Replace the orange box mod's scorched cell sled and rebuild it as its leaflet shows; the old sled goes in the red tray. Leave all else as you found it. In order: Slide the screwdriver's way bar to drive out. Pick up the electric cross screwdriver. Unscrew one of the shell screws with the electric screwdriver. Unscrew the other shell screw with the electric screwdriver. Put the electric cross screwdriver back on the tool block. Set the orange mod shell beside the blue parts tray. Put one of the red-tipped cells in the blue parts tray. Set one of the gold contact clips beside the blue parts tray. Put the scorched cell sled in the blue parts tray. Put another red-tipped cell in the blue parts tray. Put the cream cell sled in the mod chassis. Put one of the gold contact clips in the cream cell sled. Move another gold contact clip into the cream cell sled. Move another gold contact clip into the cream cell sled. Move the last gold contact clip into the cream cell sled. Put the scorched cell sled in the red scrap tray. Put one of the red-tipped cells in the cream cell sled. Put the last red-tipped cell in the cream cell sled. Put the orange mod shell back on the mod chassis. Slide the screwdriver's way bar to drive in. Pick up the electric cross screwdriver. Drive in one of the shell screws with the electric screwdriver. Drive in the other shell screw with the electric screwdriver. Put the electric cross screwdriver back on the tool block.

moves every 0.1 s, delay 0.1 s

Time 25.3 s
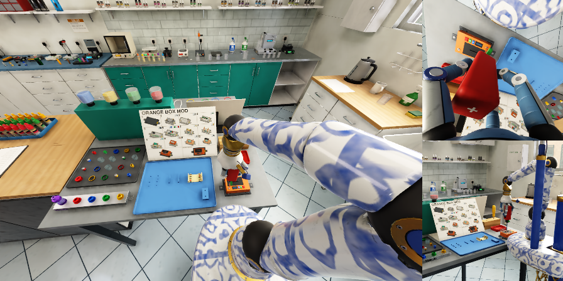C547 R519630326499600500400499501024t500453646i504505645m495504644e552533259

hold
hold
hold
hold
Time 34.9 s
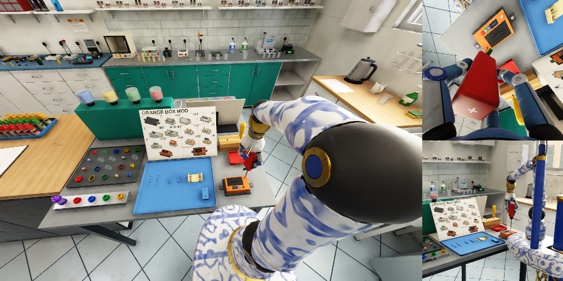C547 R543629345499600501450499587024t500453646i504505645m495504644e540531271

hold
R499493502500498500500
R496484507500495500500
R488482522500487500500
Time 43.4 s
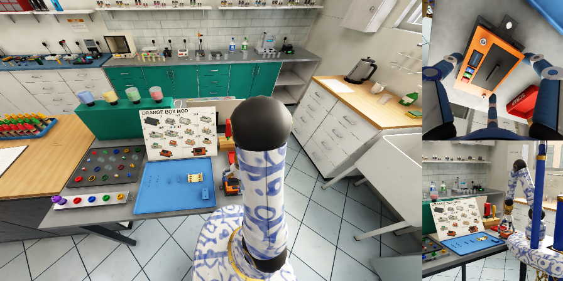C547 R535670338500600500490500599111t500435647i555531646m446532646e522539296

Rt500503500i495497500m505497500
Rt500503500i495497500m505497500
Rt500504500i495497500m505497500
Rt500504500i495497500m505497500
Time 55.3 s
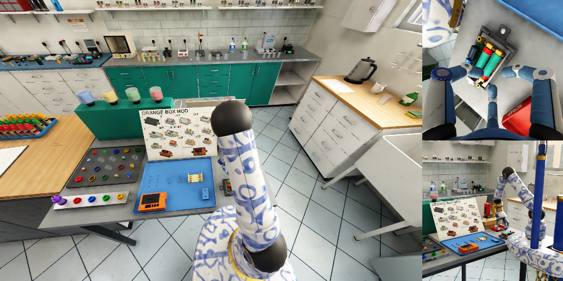C547 R532668343503590457491544590034t500474632i522512633m479512633e513553316

hold
hold
hold
hold
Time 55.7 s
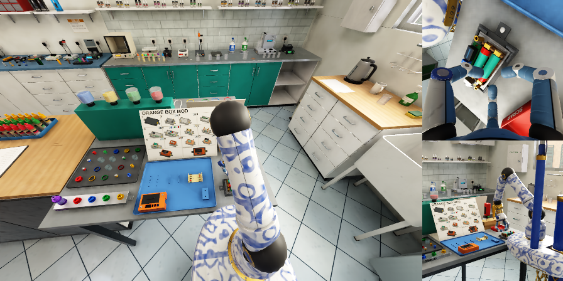C547 R532669343503590457491543590034t500475632i522512633m479512633e513553317

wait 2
R500501499
R500503499499499500500
R500504498
R500504498
R500504498
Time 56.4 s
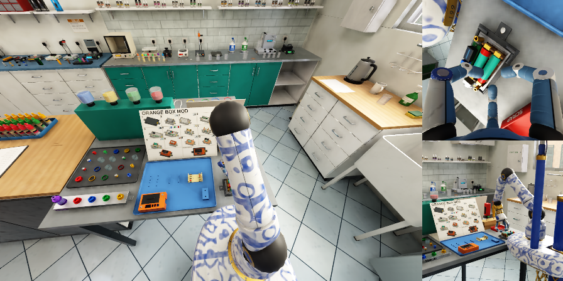C547 R532671342504590456491544589034t500475632i522512633m479512633e513554317

R500504498
R500504498500499499500
R501504498
R501505498
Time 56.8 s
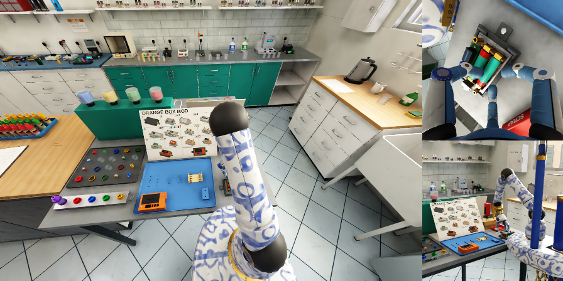C547 R532672341505590456490544589034t500475632i522512633m479512633e512555318

R500505498
R500504498
R500504498
R500500500
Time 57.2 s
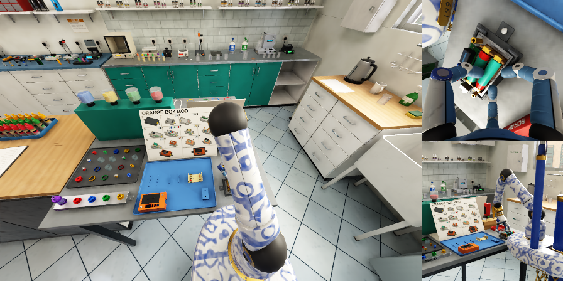C547 R533674340505590456490544589034t500475632i522512633m479512633e512556319

Rt500500502
hold
hold
hold
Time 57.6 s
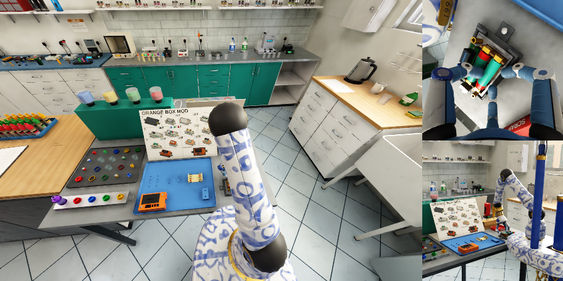C547 R533674341505590456490544589033t500475633i522512633m479512633e512556319

hold
hold
Ri495498500m504498500
hold
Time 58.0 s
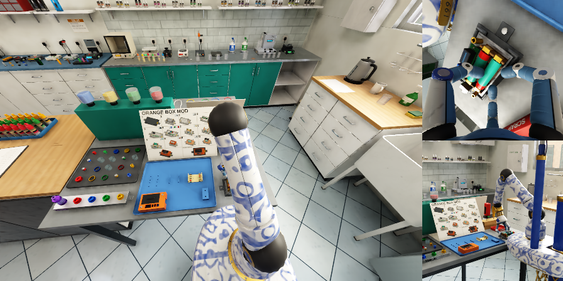C547 R532674341505590456490544589033t500475633i522512633m479512633e512556319

Ri495498500m504497500
Ri495497500m504497500
Ri496497500m504497500
Ri495497500m504498500
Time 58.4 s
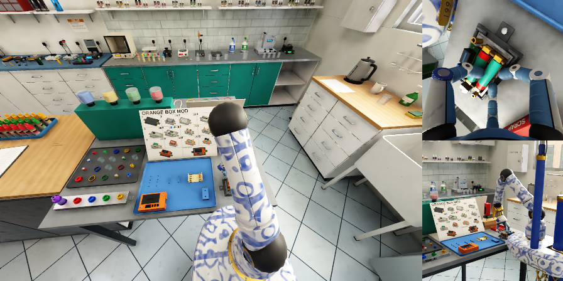C547 R532674341505590456490544589025t500476633i516509633m484509633e512556319

Ri495497500m505498500
Ri495497500m505498500
Ri495497500m504497500
Ri495497500m504497500
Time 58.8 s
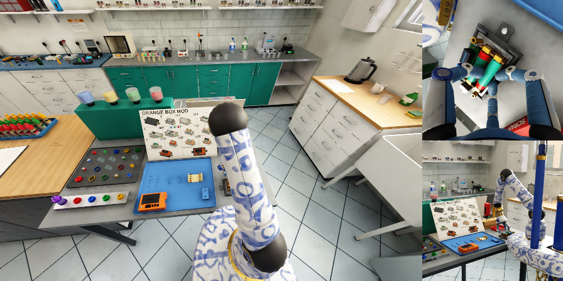C547 R532674341505590456490544589017t500476633i510506633m489507633e512556319

Ri495497499m504497500
Ri495497499m505497500
Rt500503499i499499498m501500499
Rt500506498i497497497m503498497
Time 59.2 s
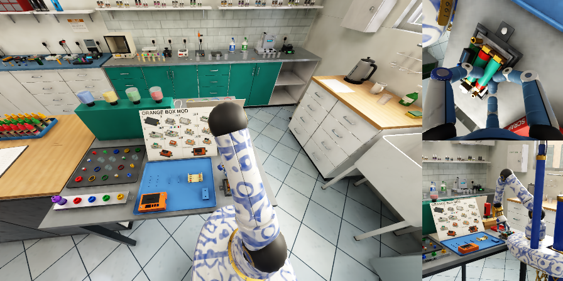C547 R532674341505590456490544589012t500475633i506504634m492504633e512556319

Rt500508497i494496494m505497494
Rt500508497i492494493m507495494
hold
Ri493494494m506495495
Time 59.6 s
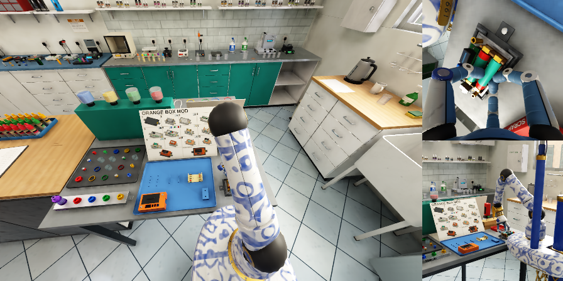C547 R532674341505590456490544589011t500477633i506505633m493505632e512556319

hold
hold
hold
R500495500
R500490500
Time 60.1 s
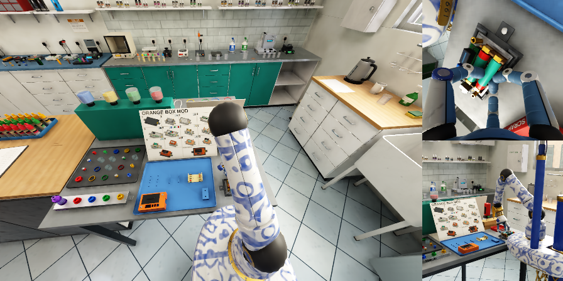C547 R532674340505590456490544589010t500477633i505505633m493505632e512555318

R501487499i494494495
R499485499
R493479500501501500500
R483476500502500500500
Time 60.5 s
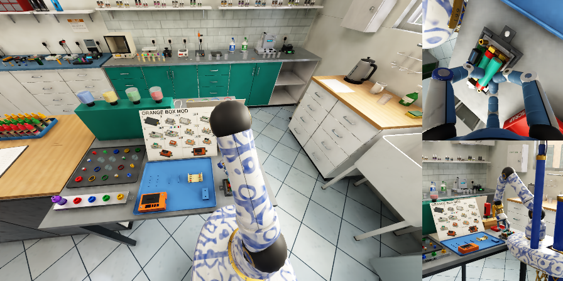C547 R531666340505590457491543590010t500477633i506505633m493506632e513551313

R464483499503500501500
R447493500504500501500
R439499500505500501500
R437499499506500501500
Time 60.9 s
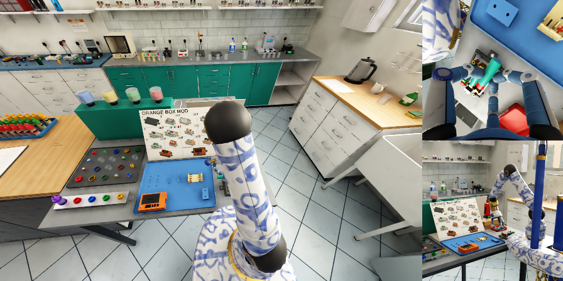C547 R514662341504592462490539592010t500477633i505505633m493506632e510548307

R436499499506501501500e479501484
R436499499506501501500e477503486
R436499499506501502500e478504488
R437499499506500502500t500508496i495493495
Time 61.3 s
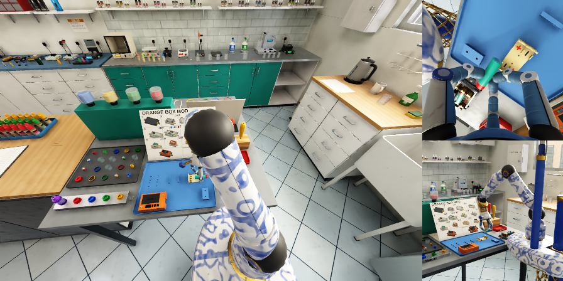C547 R483662340503596471491529595010t500477633i505505633m493506632e499549299

R437500499506500501500
R436500499507501502500
R436500500507501502500
R437499500506500502500
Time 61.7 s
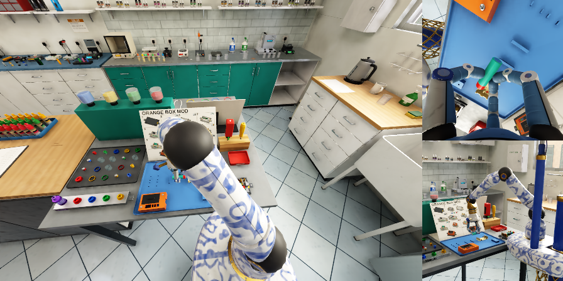C547 R455662340503598480491520598010t500477633i506505633m494506632e488554296

R437500500506500502500
R439502499506500501500
R450512499505500501500e473526496
R464523500504501502500e477526499
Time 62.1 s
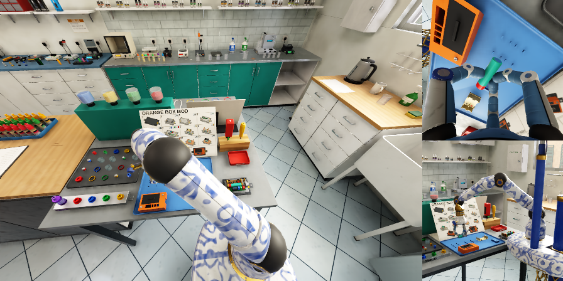C547 R432663340502599487490513599010t500477633i506505633m494506632e480561294

R481526501
R494522502501500501500
R500513502
hold
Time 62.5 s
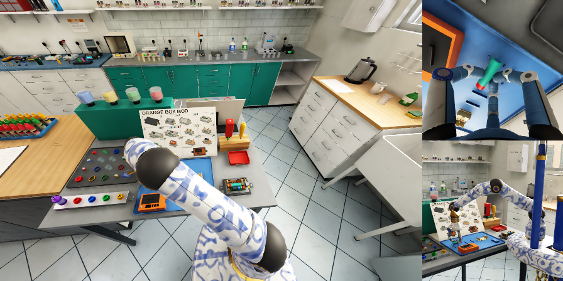C547 R425672340501599490491510599010t500477633i506505633m494506632e473570294

hold
hold
R500500500i496493496
hold
hold
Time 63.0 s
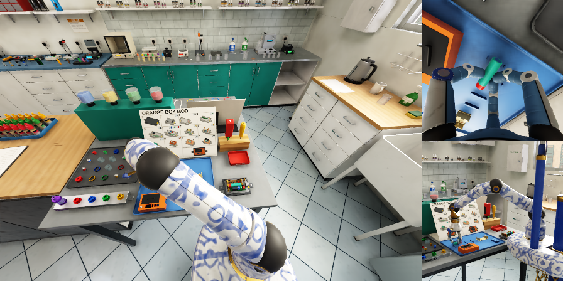C547 R425673340501600490491510599010t500477633i506505633m494506632e472570295

Rt500507496i493494493
hold
hold
R500500500
